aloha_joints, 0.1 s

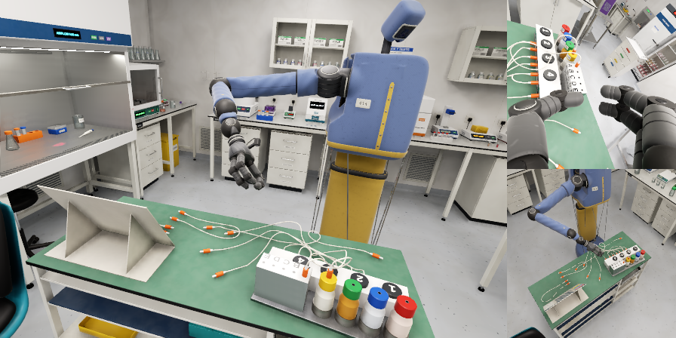R joints 62 75 -69 113 -30 5 129, 807 -337 322, 57 62 -53, 80 -31 51, 24, tips 0 -24 159, 15 23 160, -15 23 160. Torso joints 919. Base. Camera 1560 -61 718, -86 -32 -38, -37 93 6
[1.074, 1.316, -1.209, 1.970, -0.522, 0.079, 2.252, 0.16, 0.000, -0.024, 0.159, 0.015, 0.023, 0.160, -0.015, 0.023, 0.160, 0.919, 0.000, 0.000, 0.000]

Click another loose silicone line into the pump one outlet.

[1.137, 1.349, -1.217, 1.927, -0.711, 0.114, 2.135, 0.16, 0.000, -0.025, 0.158, 0.015, 0.023, 0.160, -0.015, 0.024, 0.160, 0.919, 0.000, 0.000, 0.000]
